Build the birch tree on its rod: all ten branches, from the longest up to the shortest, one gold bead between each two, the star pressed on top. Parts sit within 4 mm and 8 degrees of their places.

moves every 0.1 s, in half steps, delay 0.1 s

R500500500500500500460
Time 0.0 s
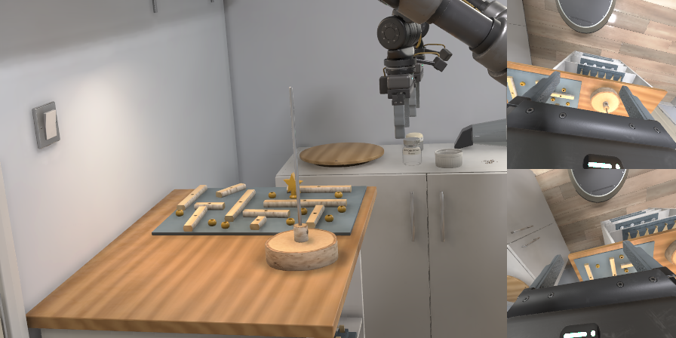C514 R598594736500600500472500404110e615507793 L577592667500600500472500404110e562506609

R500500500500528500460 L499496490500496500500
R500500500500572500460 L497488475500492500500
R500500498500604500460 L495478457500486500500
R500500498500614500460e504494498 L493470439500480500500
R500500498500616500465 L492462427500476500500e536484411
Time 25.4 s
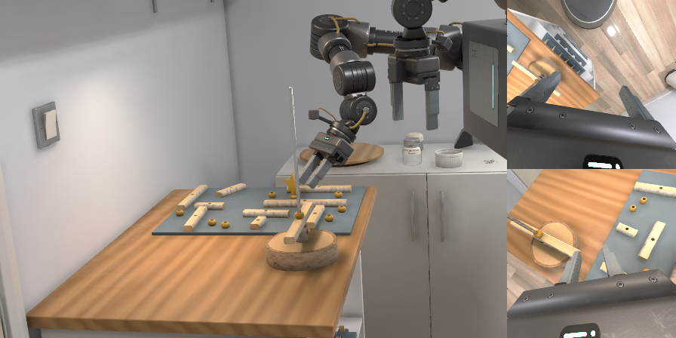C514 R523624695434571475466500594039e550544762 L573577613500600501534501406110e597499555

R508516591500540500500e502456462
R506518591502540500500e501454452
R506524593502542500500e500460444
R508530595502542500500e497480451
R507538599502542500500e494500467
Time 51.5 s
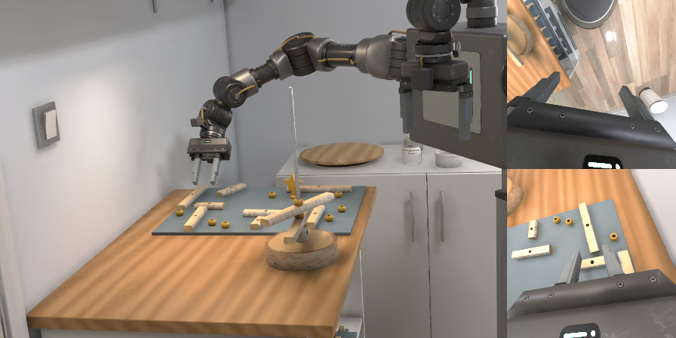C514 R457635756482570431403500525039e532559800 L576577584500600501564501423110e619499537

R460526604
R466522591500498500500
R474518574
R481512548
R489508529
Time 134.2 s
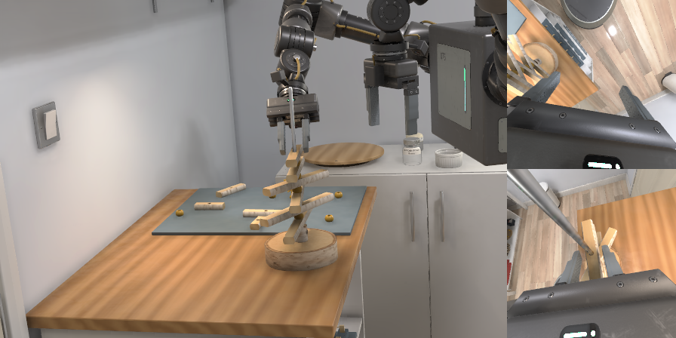C514 R517593654493571430401506515038e533525764 L561577606500600501541501409110e590499550

R514476588e535488586
R519494599e540500595
R527522600500498502500e540518597
R532546592e535534586
R537564581500498502500e528546578
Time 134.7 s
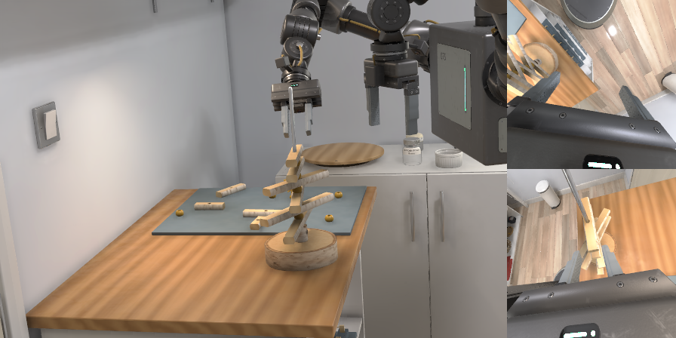C514 R521592677493570429401505515038e542527787 L561577606500600501541500409110e590499550

R538574573502498502500e525552567
R539584565502496502500e522558559
R536586558502496502500e520564553
R532592554e519568546
R531596550500498502500e520570538
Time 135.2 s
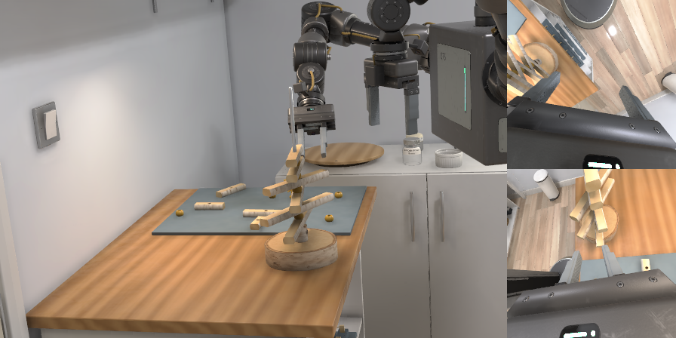C514 R530610693493571430401503513038e547539800 L561577606500600501541501409110e590499550

R527598545500498504500
R524596541502498504500
R520586534502498502500
R515570526
R510546517
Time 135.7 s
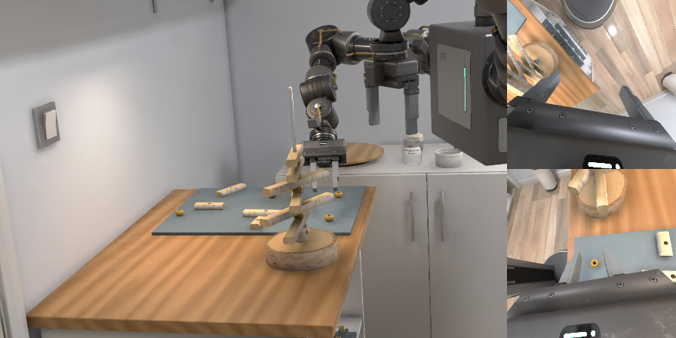C514 R537635705492571430401500511038e553559809 L561577606500600501541501409110e590499550

R507528509
R504512504
hold
R500500500
hold
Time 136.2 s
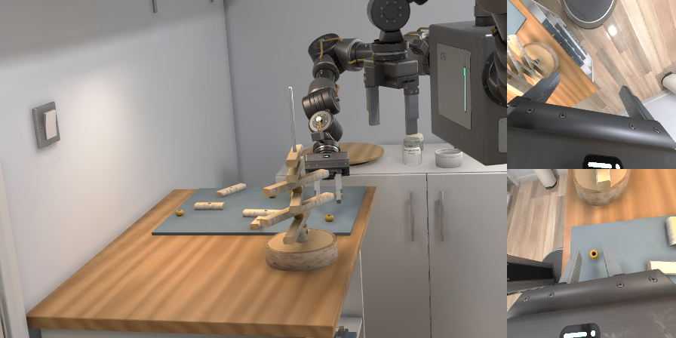C514 R538641706492571430401500511038e554562810 L561577606500600501541500409110e590499550

hold
R499514492
R498530486
R498540484
R497538488
R499528494
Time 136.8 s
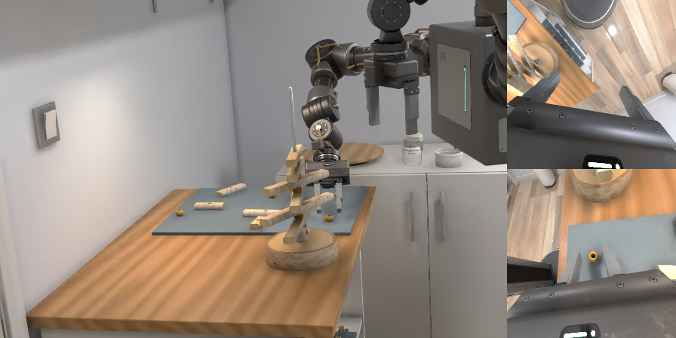C514 R537648704493571430401500511038e551567807 L561577606500600501541500409110e590499550

R500516496
R500508498
hold
hold
R500498500500500500461
hold
